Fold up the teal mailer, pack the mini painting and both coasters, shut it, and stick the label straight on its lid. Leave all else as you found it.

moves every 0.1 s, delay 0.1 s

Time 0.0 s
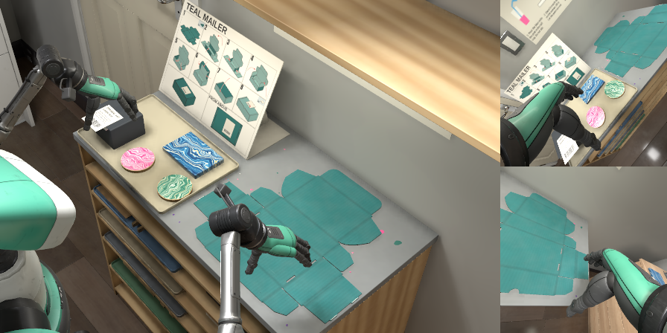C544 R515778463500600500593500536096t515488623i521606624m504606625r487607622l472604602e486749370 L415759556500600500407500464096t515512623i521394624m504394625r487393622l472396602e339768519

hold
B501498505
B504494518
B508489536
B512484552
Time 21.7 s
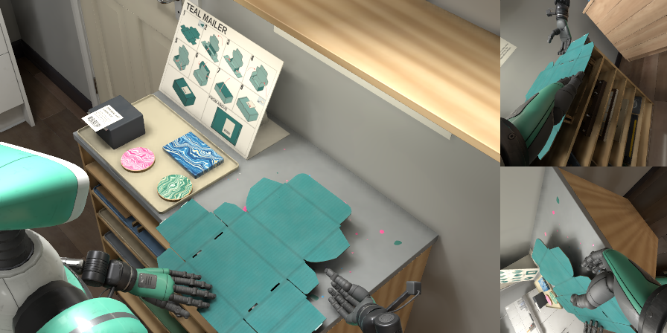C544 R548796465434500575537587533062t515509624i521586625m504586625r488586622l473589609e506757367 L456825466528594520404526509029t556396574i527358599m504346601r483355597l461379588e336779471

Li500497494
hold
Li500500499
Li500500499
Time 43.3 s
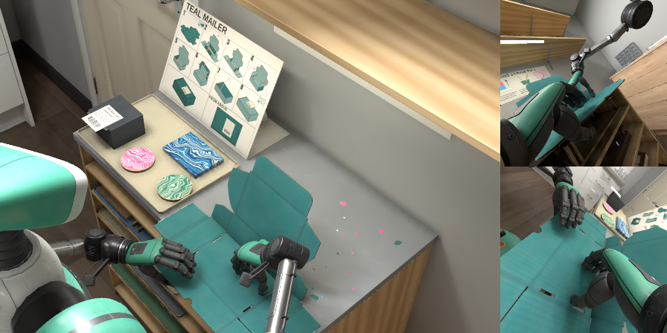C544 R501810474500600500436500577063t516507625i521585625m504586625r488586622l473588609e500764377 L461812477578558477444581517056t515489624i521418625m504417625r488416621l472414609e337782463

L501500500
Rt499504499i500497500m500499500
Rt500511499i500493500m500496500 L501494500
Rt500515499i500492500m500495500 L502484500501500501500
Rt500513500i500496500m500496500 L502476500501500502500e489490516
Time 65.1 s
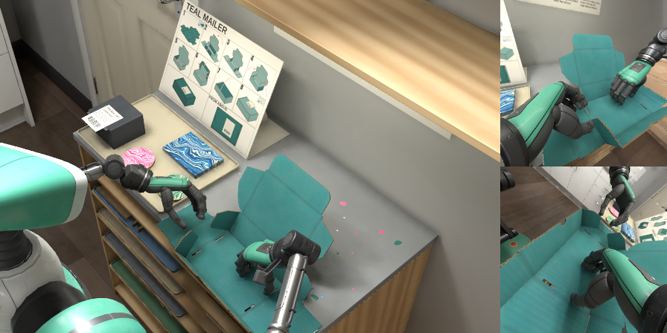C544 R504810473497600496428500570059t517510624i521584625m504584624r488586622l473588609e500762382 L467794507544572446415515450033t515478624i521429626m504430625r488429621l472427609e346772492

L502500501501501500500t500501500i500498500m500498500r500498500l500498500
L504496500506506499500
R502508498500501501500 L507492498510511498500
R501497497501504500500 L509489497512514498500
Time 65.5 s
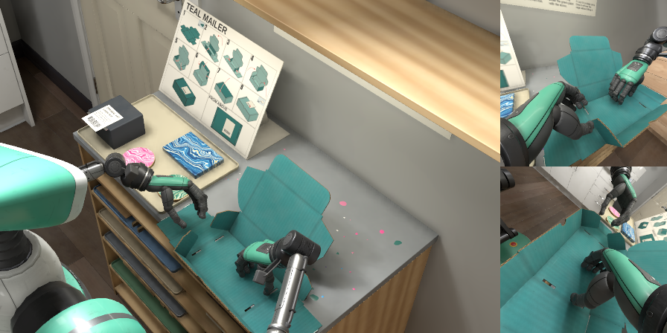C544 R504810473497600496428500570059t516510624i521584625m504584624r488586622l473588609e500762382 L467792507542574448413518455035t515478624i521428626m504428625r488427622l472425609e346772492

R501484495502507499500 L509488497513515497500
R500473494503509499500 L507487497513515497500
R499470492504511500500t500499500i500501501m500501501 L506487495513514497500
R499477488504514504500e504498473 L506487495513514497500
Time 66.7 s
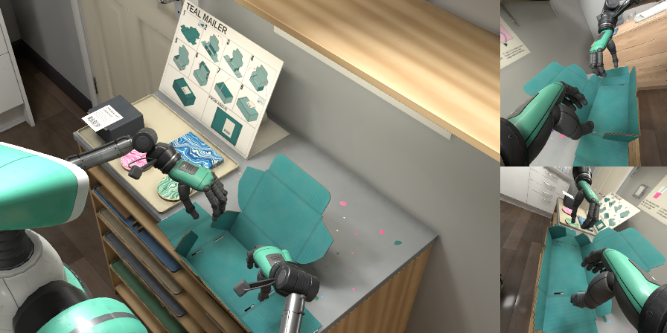C544 R505791459482597517480479596062t515508625i521586625m504586626r488586622l473588609e500762351 L476783501522594475409528529036t515479624i521427626m504428625r488427622l472425609e364767504

R501489483505516509500 L509499491513515501500
R500493485504516510500 L508499490513515501500
R499498487504516511500 L508499490513515501500
R498502488503515512500 L508500490513515501500
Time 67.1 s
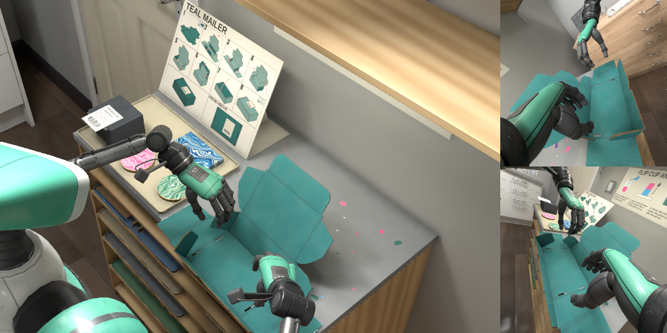C544 R505787453474592529506472596062t515508625i521586625m504586626r488586622l473588609e497760337 L479783498516598490417519552036t515479624i521427626m504428625r488427622l472425609e372765506

R497504488503514513500 L508500491513515501500
R496505489502514513500 L508500490513514501500
R496506489502514513500 L508501490512514501500
R496506489503514513500 L510511489509512502500
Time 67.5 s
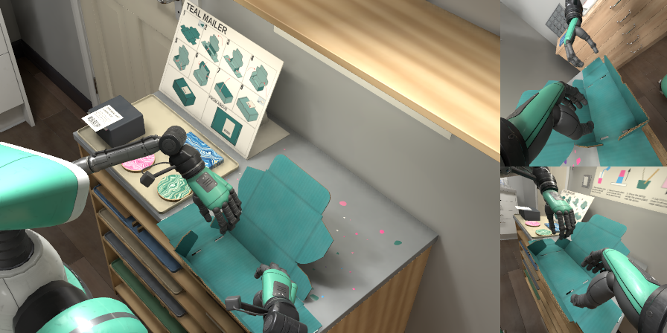C544 R504788449465586538531472591062t515508625i521586625m504586626r488586622l473588609e492758328 L482783495514599505429506570036t515479624i521427626m504428625r488427622l472425609e380762507

R497506489503514513500 L511524489505508503500
R496506489503514513500 L511539491500504504500
R496506489503514513500 L509546495496501505500
R496507490502515514500 L505534498
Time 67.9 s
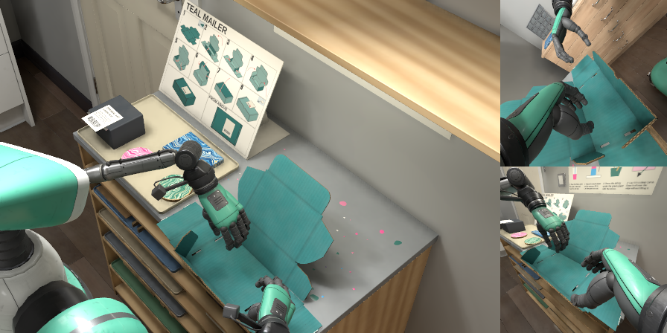C544 R502790445459577550553476581062t515508625i521586625m504586626r488586622l473588609e488755321 L487795491510599508437499578036t515479624i521427626m504428625r488427622l472425609e387763505

R495506490502514514500 L501513499498500501500
R495506489503514513500
R495505489503513512500
R497504493501509508500
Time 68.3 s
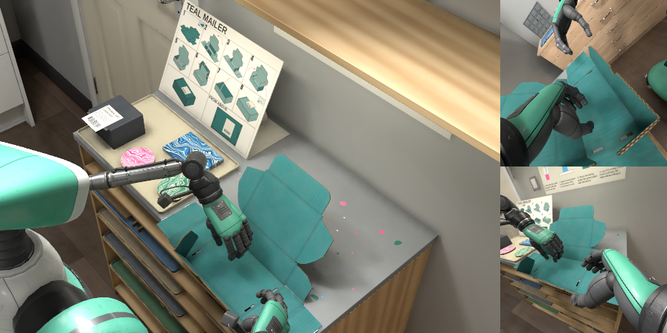C544 R501792441457567561572485567062t515508625i521586625m504586626r488586622l473588609e480756315 L487801491507600505437500578036t515479624i521427626m504428625r488427622l472425609e389765503

hold
hold
hold
hold
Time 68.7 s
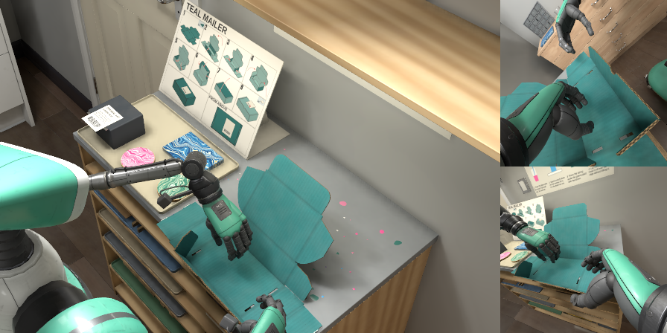C544 R500793440457564564576488563062t515508625i521586625m504586626r488586622l473588609e475758314 L487801491508600505437500578036t515479624i521427626m504428625r488427622l472425609e389765503

hold
hold
L499498499
hold
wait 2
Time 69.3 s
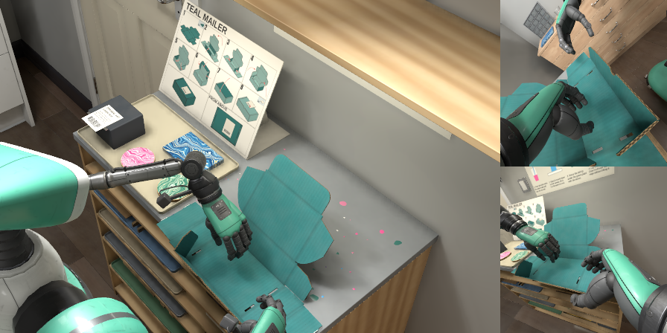C544 R500793440457564563576488564062t515508625i521586625m504586626r488586622l473588609e476758314 L487800490508600506437500578036t515479624i521427626m504428625r488427622l472425609e388765503

L502512500499500501500
L505522500498500503500
L504523500
R501502500 L502515501
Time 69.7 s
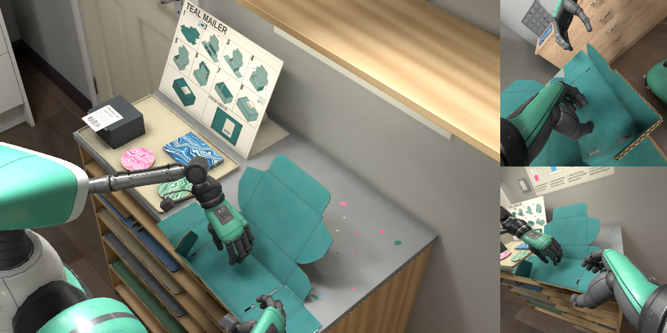C544 R500793440457564563576488564062t515508625i521586625m504586626r488586622l473588609e476758314 L488806490505600504437500578036t515479624i521427626m504428625r488427622l472425609e390766502

R504515503 L499512500
R508527507 L499510500
R515525515 L499510500
R520514522
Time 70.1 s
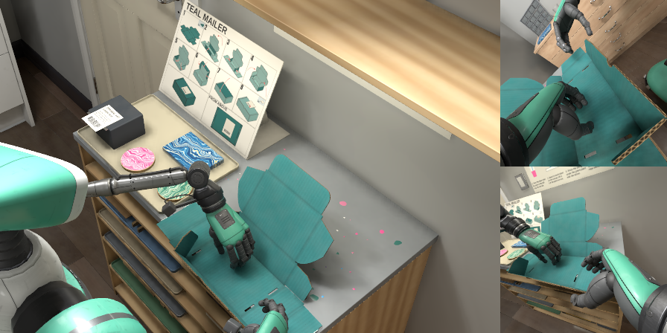C544 R502800441457564563576489564062t515508625i521586625m504586626r488586622l473588609e477760316 L489809490506600504437501578036t515479624i521428625m504428625r488427622l472425609e391767501

R520503529
R516498533
R507496534 Lt500499501
R497497533 Li501498501
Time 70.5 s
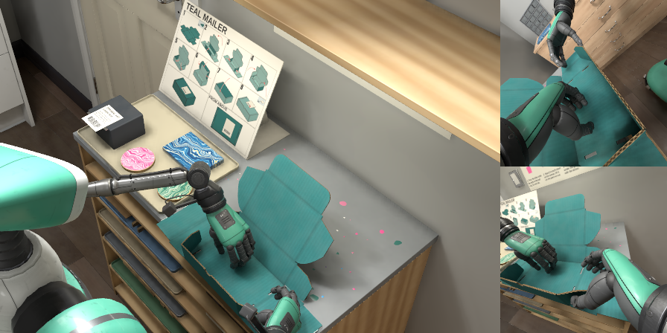C544 R509801453457564563576489564065t513506624i521586625m504586626r488586622l473588609e481768327 L489809490506600504437500578036t515480624i521429625m504428625r488427622l472425609e391767501

R488499529t503503500
R484500524 Li501497501
R484501517t504502500 Lt500498500i500497500
R488501510 Li500497500
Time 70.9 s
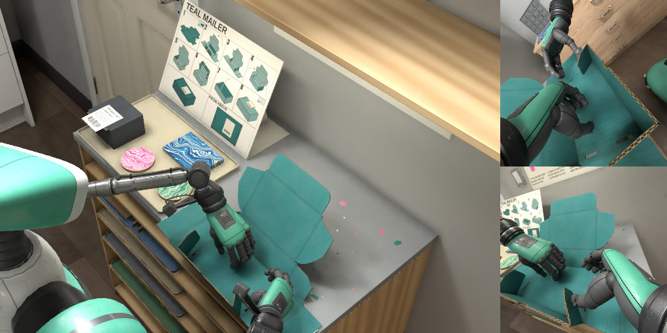C544 R504801464457564563576488564061t514509624i521586625m504586626r488586622l473588609e479775337 L489808490505600504437500577036t515479625i521429626m504428625r488427622l472425609e391767501

R499501498t502500500 Lt500499500i500497500
R510500487
R521500478t501499500
R527500475t500498500
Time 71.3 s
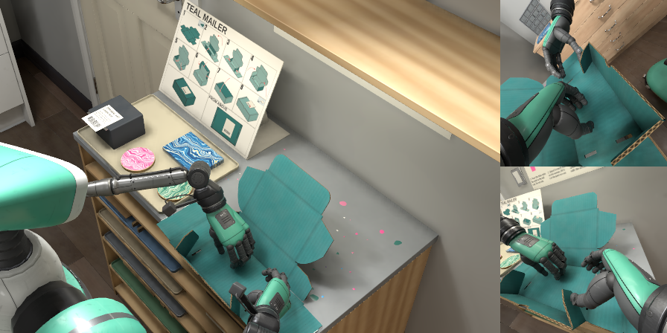C544 R504801462457564563576488564061t517510624i521586625m504586626r488586622l473588609e478776337 L489808490505600504437500577036t515479624i521428625m504428625r488427622l472425609e391767501

R532500476499500502500t499498500
R533500479497500504500 Li500497501
R533500486493500509500
R533501493489500513500t499500500
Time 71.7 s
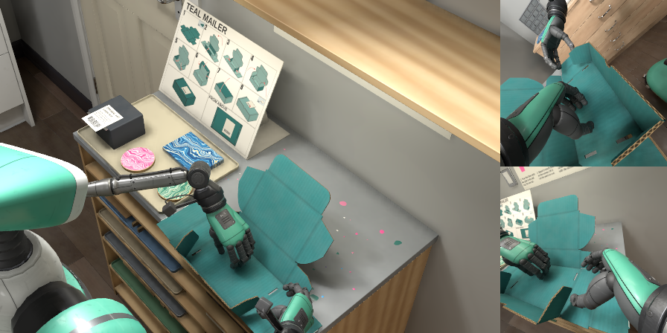C544 R517801452455564562577493564063t516508624i521586625m504586626r488586622l473588609e484767330 L489808490505600504437500577036t515479624i521428625m504428625r488427622l472425609e391767501

R533501498488500515500
R533501501489500513500
R532501510493500508500
R531502520496500503500
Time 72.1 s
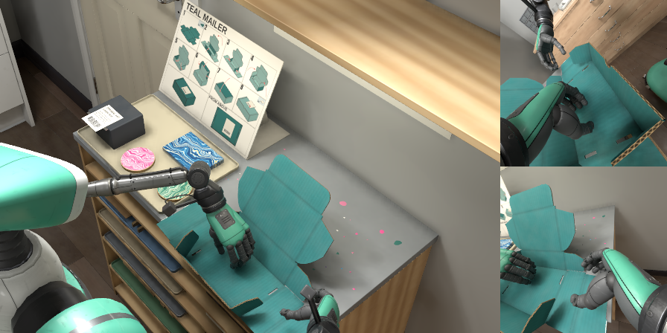C544 R529801451442563552576517563062t515508624i521586625m504586626r488586622l473588609e492765338 L489808490505600504437500578036t515479624i521428625m504428625r488427622l472425609e391767501

R524503526
R514503527 Li501496501
R496502526
R481501522 Li501496500
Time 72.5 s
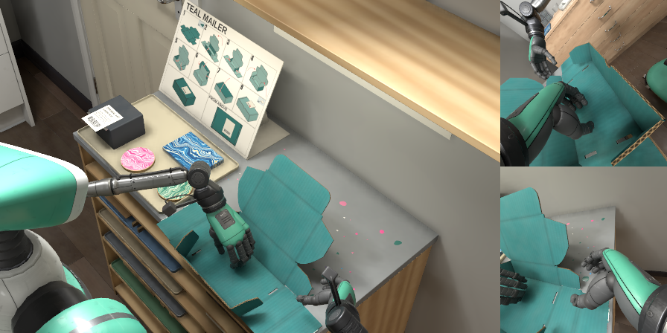C544 R537802461441563550575520563062t515508624i521586625m504586626r488586622l473588609e497766352 L489808490505600504437500578036t515479625i521428625m504428625r488427622l472425609e391767501

R470499506
R467498490
R467497483 Lt499500500
R467497487 Li500497501
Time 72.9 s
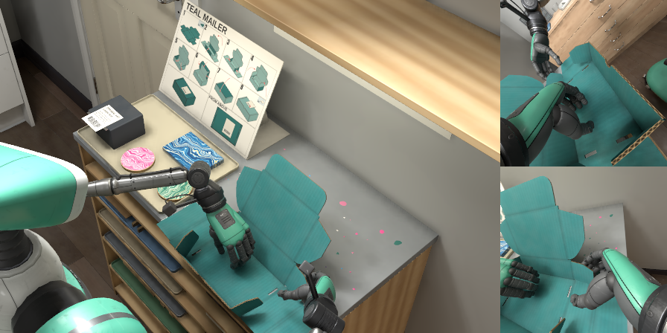C544 R525801462442564551576519562063t515508624i521587625m504586626r488586622l473588609e495768349 L489809491505600504437500577036t515478624i522427625m504428625r488427622l472425609e391767501

R468498499i499498500
R470498511i500497500
R474499520 Li500496501
R477501523t499498500i502495500
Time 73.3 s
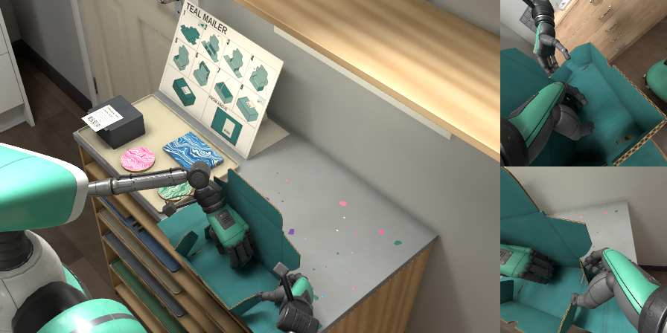C544 R514800461443564551577519562061t517511624i518589625m504586626r488586622l473588609e492768342 L489809490505600504437500578037t515480624i521428625m504428625r488427622l472425609e391767501

R481502525t498496500i502495501
R491503520t497496500i501499501 Li500494501
R501501507t497497500
R509501494t499499500
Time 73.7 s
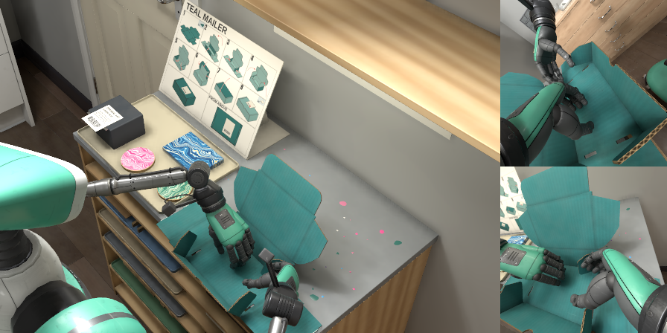C544 R507800470442564551576519563062t515508624i521583626m504586626r488586622l473588609e491771348 L488808490506600504437500577036t515479624i521428625m504428625r488427622l472425609e391767501

R519501481t500501500i500502500
R525501473t501501500
R528501470i500503499
R526501472
